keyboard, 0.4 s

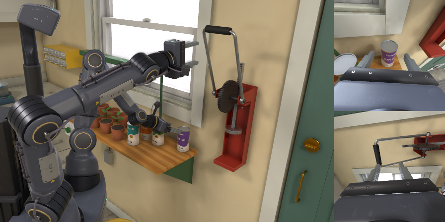R 96 164 967, 69 -9 72, 6 100 7, 54. L 58 606 1349, 78 42 47, 51 0 -86, 86. Camera 745, 1 36 93, 100 -4 0

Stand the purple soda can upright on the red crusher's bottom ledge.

L> d39 f45 w25
